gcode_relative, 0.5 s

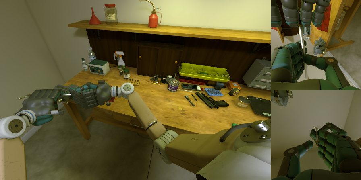R 635 23 290, 40 92 0, -92 40 -4, 18, tips 0 -23 180, 43 20 183, 14 20 183, -14 20 183, -43 20 183. L 670 139 249, 81 -36 -46, -42 19 -89, 0, tips 0 -24 153, 43 -43 185, 14 -43 185, -14 -43 185, -43 -43 185. Camera 96 -39 694, 67 -36 -65, -46 -89 0

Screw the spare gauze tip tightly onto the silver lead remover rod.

T1 G91 G1 X-1.1 Y1.7 Z-0.7 A0.0 B-0.2 C0.0 S18.3
